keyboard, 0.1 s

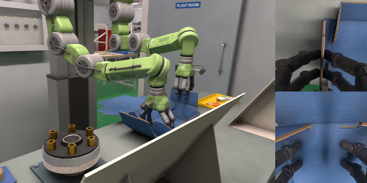R 96 370 790, 8 99 8, -76 1 65, 62, tips 19 -39 146, 18 38 144, -18 42 146, -18 -42 147. L 224 274 953, 4 100 4, -64 6 -77, 0, tips 18 9 144, 18 -7 143, -18 -7 143, -18 8 143. Base. Camera 1269, 1 27 96, 100 -5 0

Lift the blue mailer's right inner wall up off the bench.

R> z7 L> a6 r2 s7 i1 l1
